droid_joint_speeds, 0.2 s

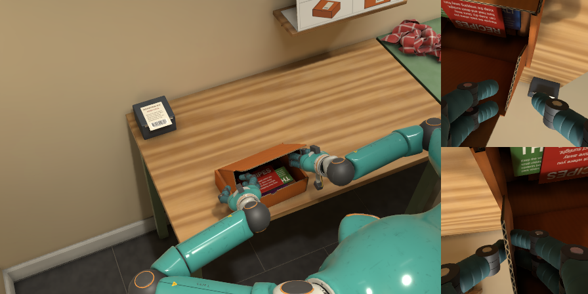R joints 68 48 -68 126 13 -93 6, 516 -115 139, 83 -4 -56, 10 99 8, 0, tips 0 -11 144, 12 3 143, -12 5 145. L joints 64 62 -61 138 21 -75 2, 482 115 173, 79 -24 -57, 13 96 -23, 32, tips 0 25 146, 12 -24 147, -12 -23 147. Torso joints 472. Base. Camera -251 552 1364, 57 -30 -77, -49 -87 -2

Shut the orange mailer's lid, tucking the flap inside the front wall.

[-0.01, 0.00, 0.00, -0.01, 0.00, 0.01, 0.00, 1.00, 0.000, 0.000, 0.000, 0.000, 0.000, 0.000, 0.000, 0.000, 0.000, -0.91, 0.76, 1.11, -0.22, 1.27, 1.84, -0.04, 0.74, 0.000, 0.000, 0.000, 0.000, 0.000, 0.000, 0.000, 0.000, 0.000, 0.002, 0.000, 0.000, 0.00]
